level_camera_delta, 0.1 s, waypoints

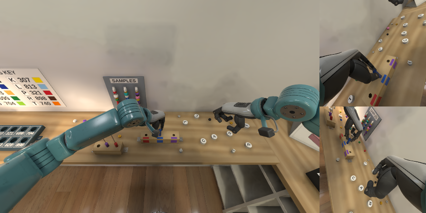R 250 397 291, 0 100 0, -57 0 82, 13, tips 17 27 106, 18 67 108, 7 43 74. L 0 470 320, 12 99 -6, -50 0 -86, 0, tips 15 -37 124, 16 -58 125, 7 -45 62. Base. Head 0 45. Camera 549, 0 71 71, 100 0 0

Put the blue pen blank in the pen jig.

R500500500500500500501t500500500i500500500m500500500 L500509500t501490497i502510496m500500500 B499500500 E499500
